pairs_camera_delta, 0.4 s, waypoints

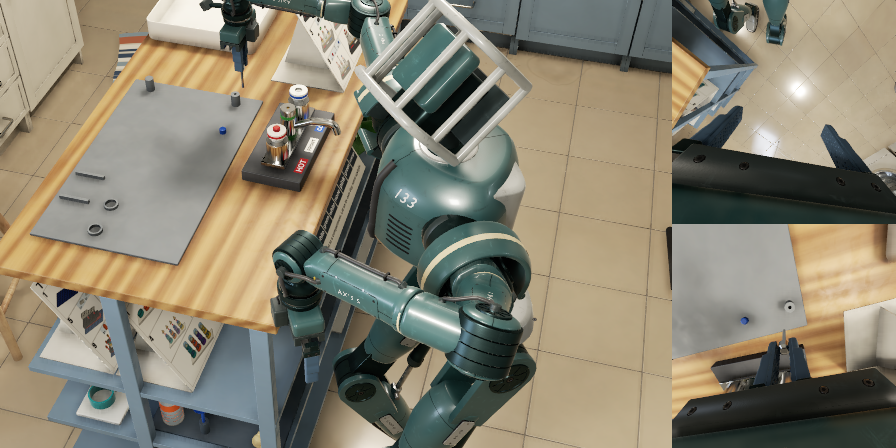R -221 -374 2248, -1 70 71, 30 -68 67, 15. L -53 194 1538, 0 70 71, 25 69 -68, 110. Base. Camera 1485, 0 -70 -71

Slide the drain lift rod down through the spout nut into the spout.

R: position x=+99 y=+43 z=-123 rotation rx=-0.4 ry=+0.1 rz=-0.1 grip=-4 | L: position x=+0 y=+0 z=+0 | base forward=+0 left=+0 turn_left=+0.0
